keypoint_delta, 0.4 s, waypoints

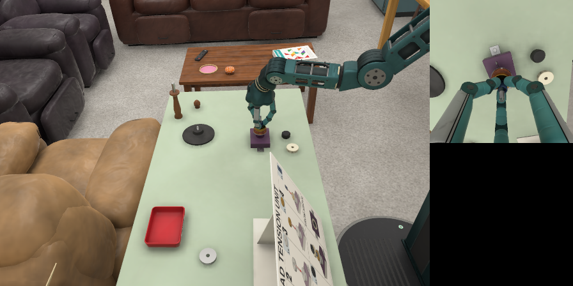R 105 761 996, 0 100 0, 64 0 -77, 12, tips 0 -11 153, 13 7 153, -15 9 153. Base. Camera 844, -5 65 76, 100 7 0

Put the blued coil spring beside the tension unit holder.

R499495499508499492493499509t500506496i492496496m507496496 B500500500
